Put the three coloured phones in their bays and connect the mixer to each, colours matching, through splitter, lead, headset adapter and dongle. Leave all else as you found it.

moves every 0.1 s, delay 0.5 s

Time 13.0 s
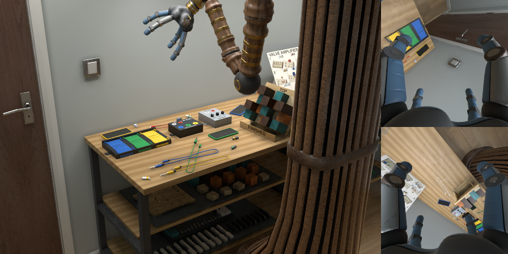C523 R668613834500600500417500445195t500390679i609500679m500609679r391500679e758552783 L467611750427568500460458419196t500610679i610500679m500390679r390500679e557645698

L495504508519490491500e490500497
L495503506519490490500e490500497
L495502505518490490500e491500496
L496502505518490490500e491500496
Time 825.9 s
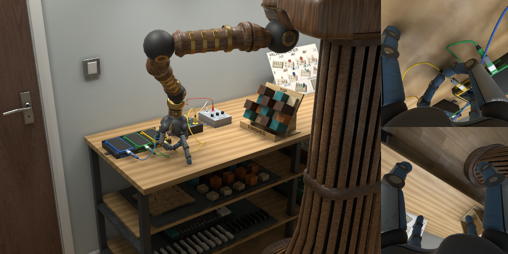C523 R721666810500600500407500462195t500390679i609500679m500609679r391500679e799605743 L478731722492599511418500443003t500511663i630500669m500489663r372501671e473593637

hold
hold
hold
hold
hold
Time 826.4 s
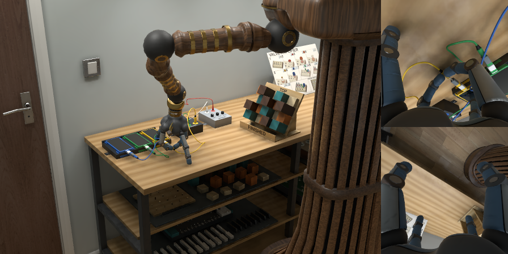C523 R721666810500600500407500462195t500390679i609500679m500609679r391500679e799605743 L478731722492599511418500443003t500511663i630500669m501489663r372501671e473593637

hold
hold
L500504500
L500505499
L500506499
L500507499
L500507499
L500508499
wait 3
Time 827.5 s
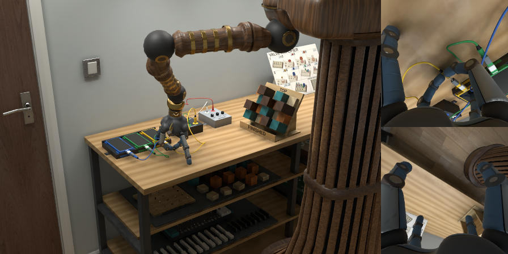C523 R721666810500600500407500462195t500390679i609500679m500609679r391500679e799605743 L478732722492599511418500443003t500511663i631500669m500489663r371501670e473593637

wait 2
L499508500
L498508502
L498507503
L497507503
L497507503
L497506503
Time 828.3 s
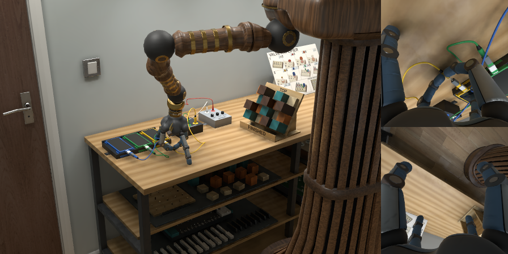C523 R721666810500600500407500462195t500390679i609500679m500609679r391500679e799605743 L478732722492599510418499443003t500511663i630500669m500489663r370501669e473593638

hold
hold
Li494500504r502499501
hold
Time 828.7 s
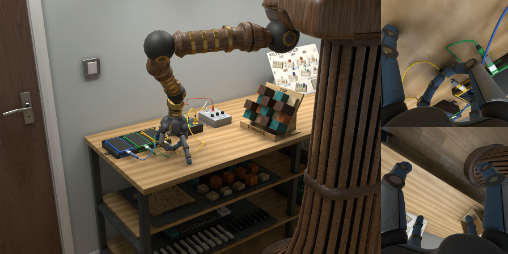C523 R721666810500600500407500462195t500390679i609500679m500609679r391500679e799605743 L478732723492599511418499443003t500511663i633500668m501488663r370501669e472593638

L499505501
L499505501499500499500
hold
hold
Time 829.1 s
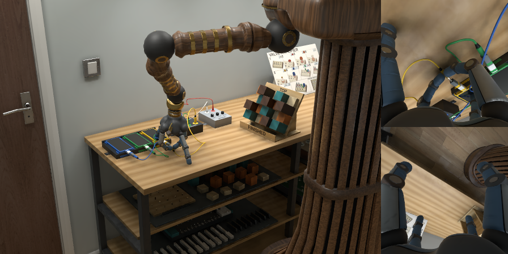C523 R721666810500600500407500462195t500390679i609500679m500609679r391500679e799605743 L477732723492599511418499443003t500511663i635500666m501488663r370501669e472594638

L500503500
L500502500
L500501500
L500499499
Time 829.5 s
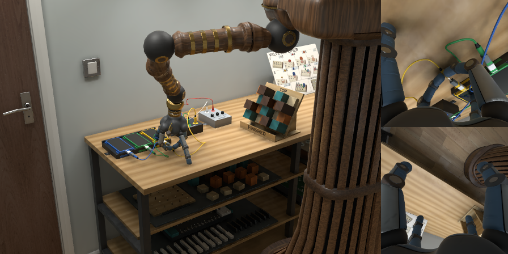C523 R721666810500600500407500462195t500390679i609500679m500609679r391500679e799605743 L477732724492599511418500443003t500511663i636500665m501488663r370500669e472594639

L501498499
L501497499
L501496499
L500496498
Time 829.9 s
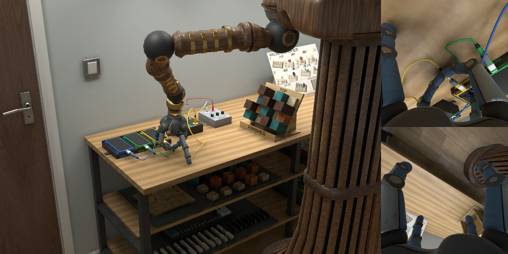C523 R721666810500600500407500462195t500390679i609500679m500609679r391500679e799605743 L477732724492599511418500443003t500511663i635500666m501488663r369500669e472593639

L500497498
L500497499
hold
hold
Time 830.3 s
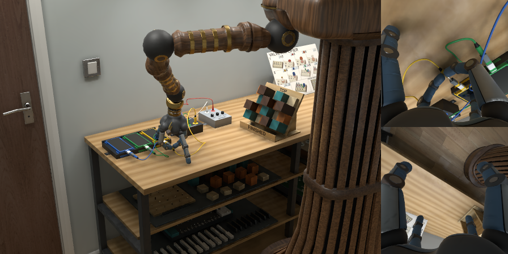C523 R721666810500600500407500462195t500390679i609500679m500609679r391500679e800605743 L478731724492599510418500443003t500511663i630500669m500488663r371500670e472592638

hold
hold
hold
L501498499
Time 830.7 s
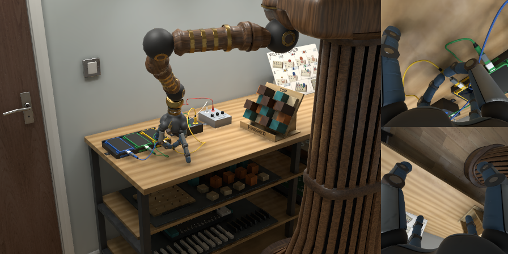C523 R721666810500600500407500462195t500390679i609500679m500609679r391500679e800605742 L478730723493599510418500443003t500511663i629500670m500488663r372500670e472591638

L500497499
L500497499
L500497499
L499497499
hold
L500499500
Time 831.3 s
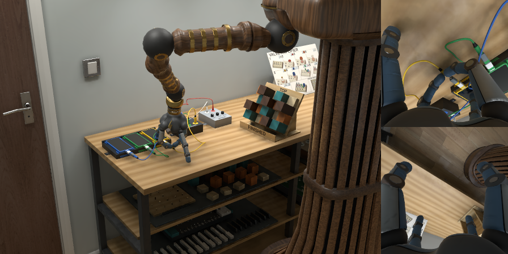C523 R721666810500600500407500462195t500390679i609500679m500609679r391500679e800605742 L478729723493599510418500443003t500511663i629500670m500488663r372500670e472591638

L501499501
L500500501
hold
hold
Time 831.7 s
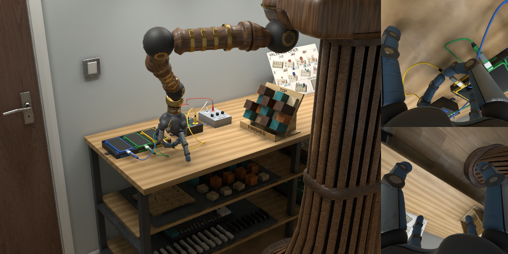C523 R721666810500600500407500462195t500390679i609500679m500609679r391500679e800605742 L477728723493599510418500443003t500511663i629500670m500488663r372500670e473590638

hold
hold
hold
hold
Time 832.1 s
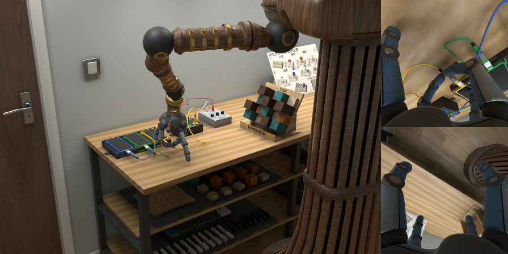C523 R721666810500600500407500462195t500390679i609500679m500609679r391500679e800605742 L477728723493599510418500443003t500511663i629500670m500488663r372500670e472590638

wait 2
L500501500
L501502500
L501503499
L501503499
L501502499
L501502499
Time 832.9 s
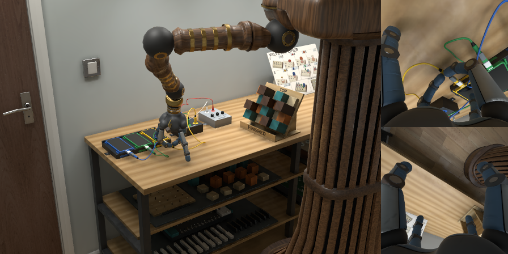C523 R721666810500600500407500462195t500390679i609500679m500609679r391500679e800605742 L477728723493599510418500443003t500511663i629500670m500488663r372500670e472590638

L501502499
hold
hold
hold
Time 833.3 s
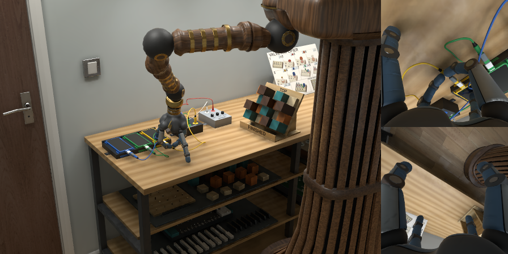C523 R721666810500600500407500462195t500390679i609500679m500609679r391500679e800605742 L477730724493599510418500443003t500511663i629500670m500488663r372500670e472591638

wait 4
L501499499
hold
L501498499
hold
L500499499
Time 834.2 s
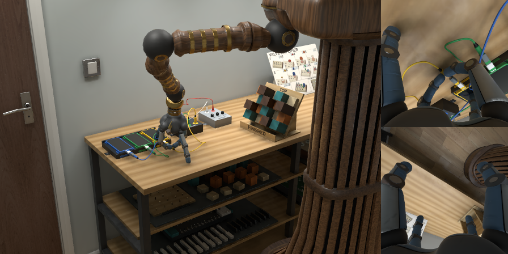C523 R721666810500600500407500462195t500390679i609500679m500609679r391500679e800605742 L477731723492599510418500443003t500511663i629500670m500488663r372500670e472592638

hold
hold
hold
L501500499
L501501499
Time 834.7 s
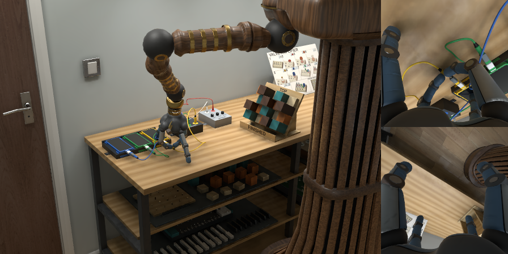C523 R721666810500600500407500462195t500390679i609500679m500609679r391500679e800605742 L478730723493599510418500443003t500511663i629500670m500488663r372500670e472592638

L501502499
L500502500
hold
L500501501
hold
L501501500
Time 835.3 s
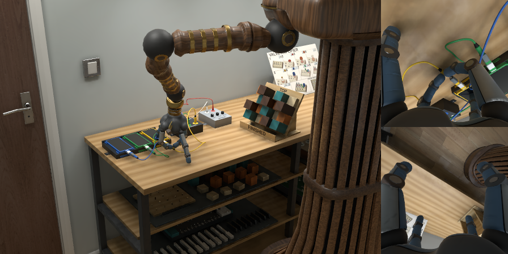C523 R721666810500600500407500462195t500390679i609500679m500609679r391500679e800605742 L478731723493599510418500443003t500511663i629500670m500488663r372500670e472592638

hold
hold
hold
L499501499500499500500t500491494i501500500m500513490r498500499
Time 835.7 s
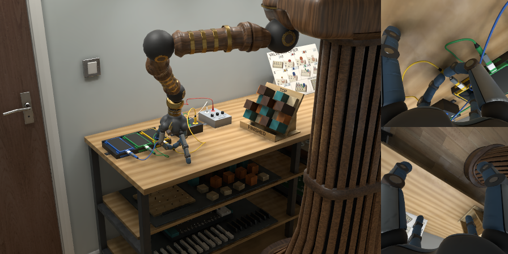C523 R721666810500600500407500462195t500390679i609500679m500609679r391500679e800605742 L478731723492599510418500443003t500511663i629500670m500488663r372500670e472593638

L498501499500497500500t500483486i500499500m500525477r499500500
L499501499500497500500t500475477i496500503m500535462r503501502
L500501500500497500500t500475475i493500504m500536459r507501504
Li492500505r508501505
Lt500475474i492499505m500537458r508501505
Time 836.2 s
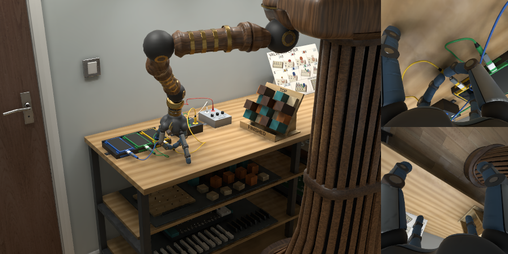C523 R721666810500600500407500462195t500390679i609500679m500609679r391500679e800605743 L478731724492599511418500443003t500511663i630500670m500488663r372500670e472593638

Li492499505r509501505
hold
hold
hold
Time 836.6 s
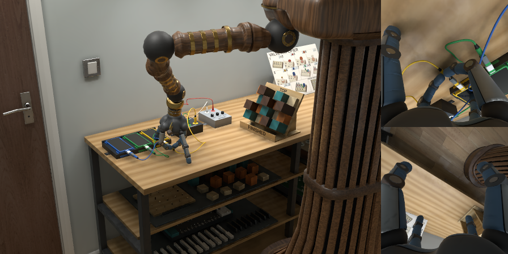C523 R721666810500600500407500462195t500390679i609500679m500609679r391500679e800605742 L477731724491599510420499439002t500510663i629501670m500488664r372499670e473594638

L499502500501497499500
L499502501501495499500t500475475i495500503m500538457r509501504
L499502503500495500500
L499502503500495500500
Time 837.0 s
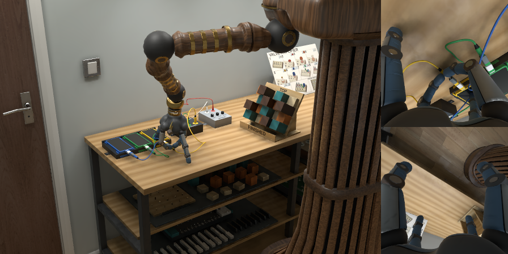C523 R721666810500600500407500462195t500390679i609500679m500609679r391500679e800605743 L477731724491599510421499439002t500509663i627500672m500488664r374499672e473594638

L497502502500499500500t500481482m500535460
L497503501500503500500m500533463r505502503
L497503500r505501503
L498503499499501499500t500480481r505500503
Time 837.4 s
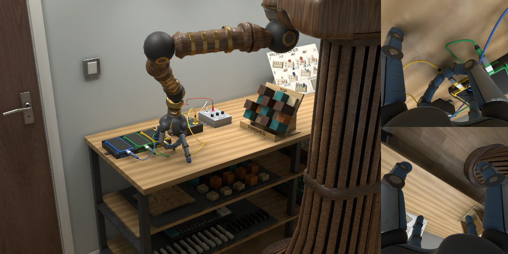C523 R721666810500600500407500462195t500390679i609500679m500609679r391500679e800605743 L477731724491599510423500436001t500507661i626501672m500486666r375498672e473594637

Li496501502
hold
L500500499500500500500i496501502m500534462
Li495501503
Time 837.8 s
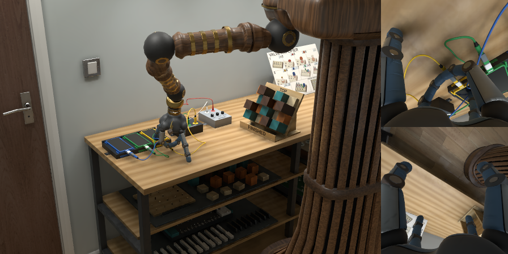C523 R721666810500600500407500462195t500390679i609500679m500609679r391500679e799605743 L477730725491599511422500437000t500504659i626499672m500492661r379500674e473594638

Li495501503
hold
Li496500502
L500500499500500500500
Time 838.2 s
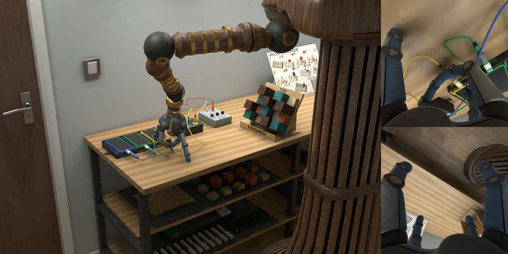C523 R721666810500600500407500462195t500390679i609500679m500609679r391500679e800605743 L476730725490599512422500437000t500504659i626499672m500492661r381500675e473594637

hold
Li496500502
hold
L500499499
Li496500502
hold
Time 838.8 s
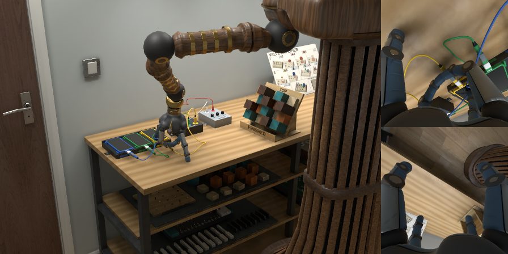C523 R721666810500600500407500462195t500390679i609500679m500609679r391500679e800605743 L476730725490599512422500437000t500504659i623500674m500492661r382500676e473594637

hold
hold
L500501500t500486486i503500498m500528471r495500498
L500502500t500502497i506500497m500509489r484500491
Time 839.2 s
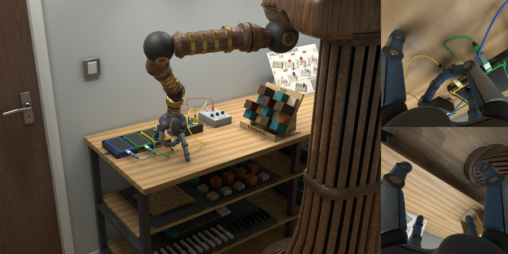C523 R721666810500600500407500462195t500390679i609500679m500609679r391500679e800605742 L476730725490599512422500437000t500504659i622500675m500492661r383500676e473594637

Lt500516503i516500490m500490500r479500488
L500501499t500517504m500486501r478500485
L500500499500500500500i518500487r480500485
Lt500506502i514500489r483500485
Li509500492r486500487
Li503500497
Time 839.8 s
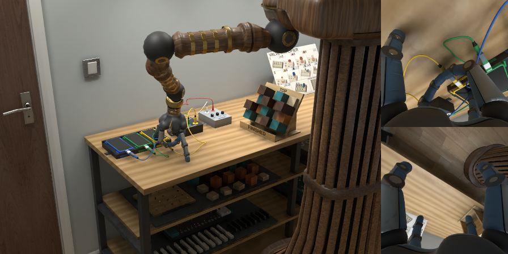C523 R721666810500600500407500462195t500390679i609500679m500609679r391500679e800605742 L476730725491599511422500437000t500506658i624500673m500492660r375500673e473594637

Lr495501495
L501499498r499501499
L501499496500502500500r501501501
L501500495499504499500r502500502
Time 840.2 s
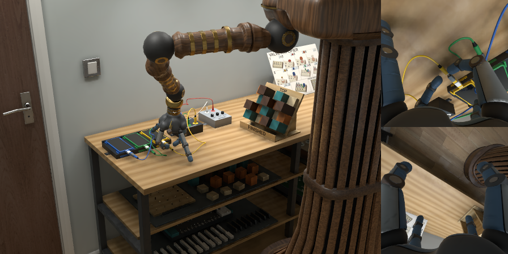C523 R721666810500600500407500462195t500390679i609500679m500609679r391500679e800605742 L476730725491599511422500437024t500522662i644500659m500479662r353500656e473594637

L501501496499505499500r503500503
L501500496499505499500r503499503
L501500497499504499500r503499503
hold
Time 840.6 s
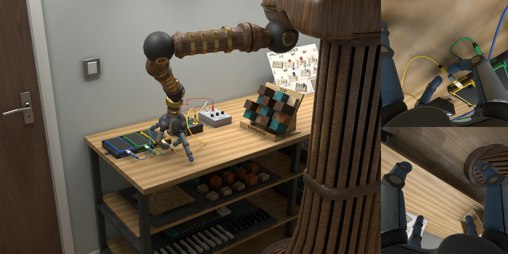C523 R721666810500600500407500462195t500390679i609500679m500609679r391500679e800605742 L476730725491599511422500438025t500522663i646500658m500478662r347500651e473594637

Lr502500501
L500499499
hold
Lr499500499
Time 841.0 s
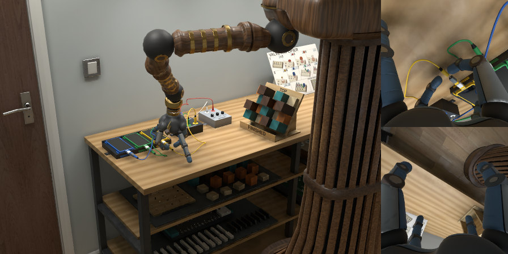C523 R721666810500600500407500462195t500390679i609500679m500609679r391500679e800605742 L476730723493599510417500444025t500522663i646500658m500478662r352500655e473592638

Lr499500500
hold
Lr499500500
hold
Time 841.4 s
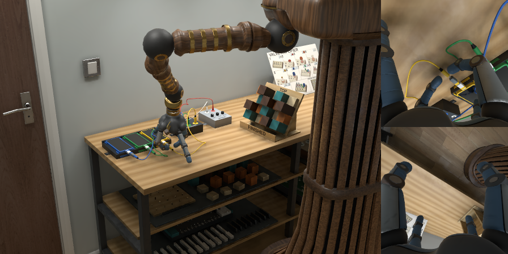C523 R721666810500600500407500462195t500390679i609500679m500609679r391500679e800605742 L477731723493599510417500444025t500522663i646500658m500478662r355500658e472592638

hold
L501501498
L502502496500501500500t500499500m500501500
L502503496t500498499i499500501m500504498r500500499
L501504497t500499500i501500500m500500501r499500499
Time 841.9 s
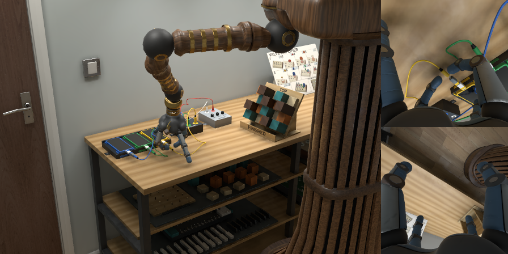C523 R721666810500600500407500462195t500390679i609500679m500609679r391500679e800605742 L476731723493599510417500444025t500522663i646500658m500478662r354500658e472592638

Lt500497498i499500501m500505497r499500499
Lt500500501i500500499m500499501
Lt500499501m500500501r497500497
Lt500497501m500503502
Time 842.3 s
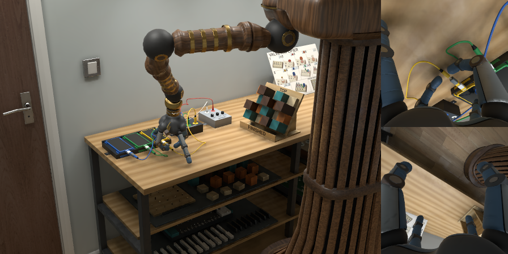C523 R721666810500600500407500462195t500390679i609500679m500609679r391500679e800605742 L477731722493599510417500445024t500522663i646500658m500478662r355500659e473592638

L501500499t500495500i504500496
Lt500495500m500505500
Lt500495500m500505500r496500496
Lt500495500m500505500
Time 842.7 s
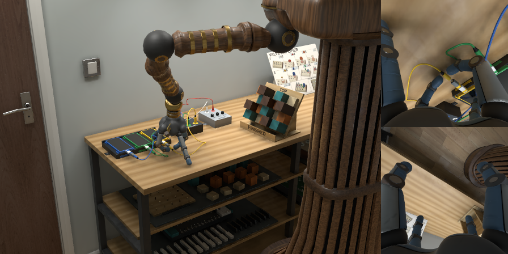C523 R721666810500600500407500462195t500390679i609500679m500609679r391500679e800605742 L477732722494599510416500445019t500520662i644500660m500482661r357500661e473593637

Lt500495500m500505500
Lt500500499m500501499
Lt500496497i504500497m500507495r496500497
Li503500497r497500497
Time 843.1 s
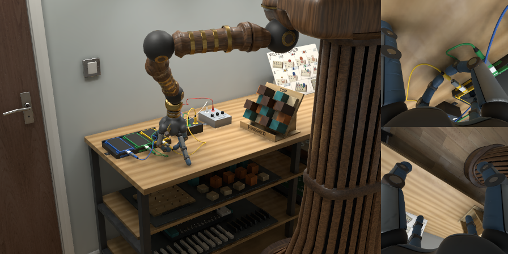C523 R721666810500600500407500462195t500390679i609500679m500609679r391500679e800605742 L477733721493599510416500445012t500516663i641500662m500484663r358500662e473593637

Li502500498m500507496r498500498
L500500500
Li497500503r503500502
L500501499
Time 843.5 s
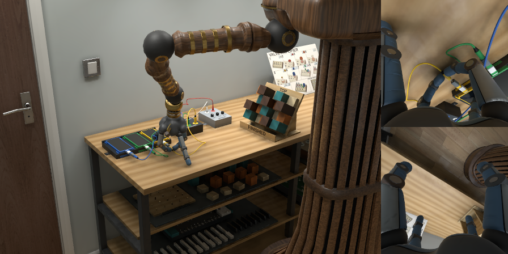C523 R721666810500600500407500462195t500390679i609500679m500609679r391500679e800605742 L477733721494599510416500445005t500512664i641500662m500487664r359500662e473593637

L500501499r503500502
Li500500499
L500501499
hold
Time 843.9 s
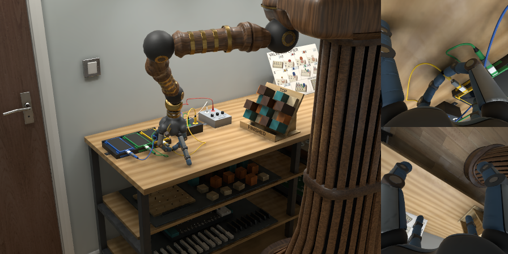C523 R721666810500600500407500462195t500390679i609500679m500609679r391500679e800605742 L477733722494599510416500445004t500512663i643500660m500488663r357500660e473593637

hold
L500501500
hold
hold
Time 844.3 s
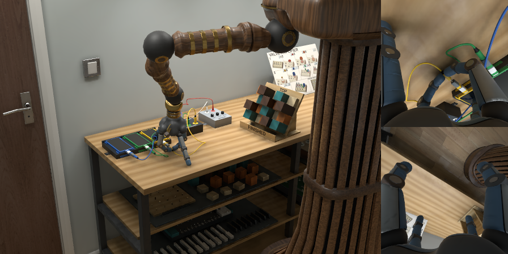C523 R721666810500600500407500462195t500390679i609500679m500609679r391500679e800605742 L477733722493599510416500445004t500512663i641500662m500488663r360500662e473593637

L501500500501498500500
L501499501501497501500
L501499501501496501500
L502499501501496500500
L501500500501497500500
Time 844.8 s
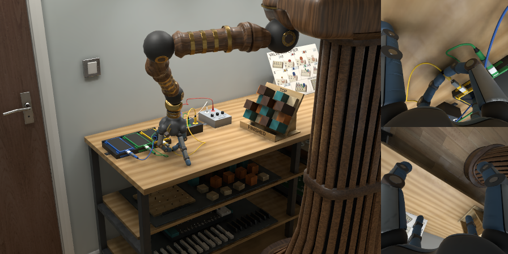C523 R721666810500600500407500462195t500390679i609500679m500609679r391500679e800605743 L477733721494599510416500445004t500512663i639500663m500488663r360500662e473593638

hold
hold
hold
hold
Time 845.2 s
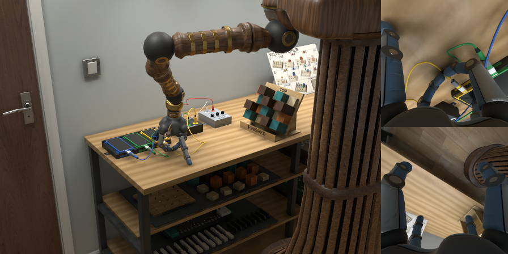C523 R721666810500600500407500462195t500390679i609500679m500609679r391500679e800605743 L477733722493599510419500441003t500512663i638500664m500489663r361500663e473594637

hold
L500499500
hold
hold
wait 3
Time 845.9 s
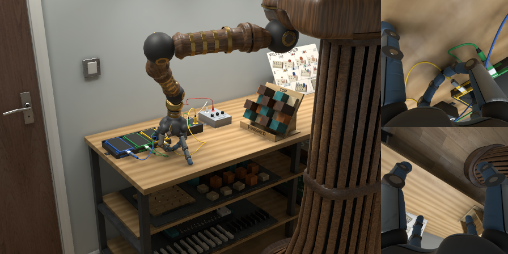C523 R721666810500600500407500462195t500390679i609500679m500609679r391500679e800605742 L478733722493599510420500440003t500511663i638501664m500489663r361500663e473595637

L500499499500501501500t500497498m499504497r499500500
L500499498t500500499i505500496m499500498r497500498
L500499498501501500500t500504500m499496500r495500496
Lt500505500m500494500r495500495
L501500499500500500500t500505501i505500496r495500495
Lt500502500i505500496r496500496
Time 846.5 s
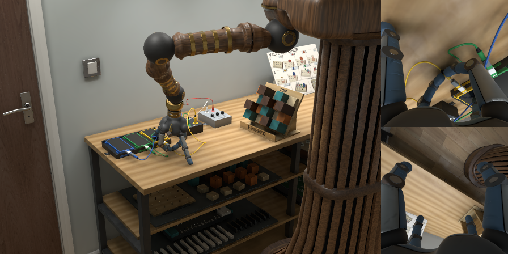C523 R721666810500600500407500462195t500390679i609500679m500609679r391500679e800605743 L478732722493599510420500440003t500511663i638500665m501489663r361500663e473594637

Lt500495500i504500496m500505500r498500499
L500499499m500505500
L500498499t500495500i502500498m500505500
Lt500495500m500505500
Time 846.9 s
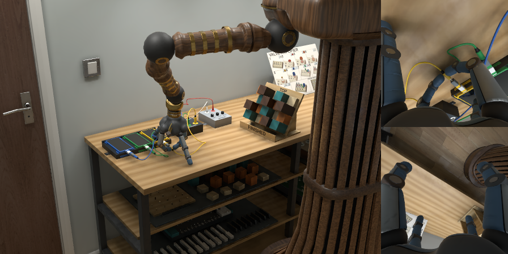C523 R721666810500600500407500462195t500390679i609500679m500609679r391500679e800605742 L477732722493599511419500441011t500515663i641500662m500485663r356500659e473594636

Lt500499499m500501499
Lt500496497i502500498m500506496r501500501
Lt500495496i501500499m500508494r502500502
Lm500507496r503500502
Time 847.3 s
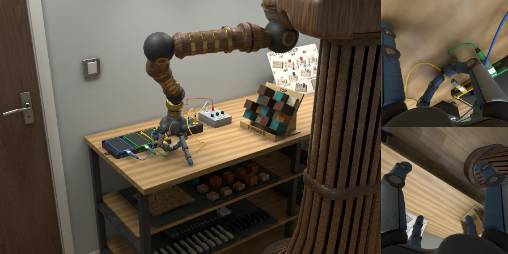C523 R721666810500600500407500462195t500390679i609500679m500609679r391500679e800605742 L477732722493599510419500441005t500512663i642500661m500487663r353500657e473594636

Li501500499m500508495r503500502
Lt500494496i501500499m500509494r502500502
L501500500i501500499m500510493r504500503
L501501500500499500500t500493495i501500499r505500504
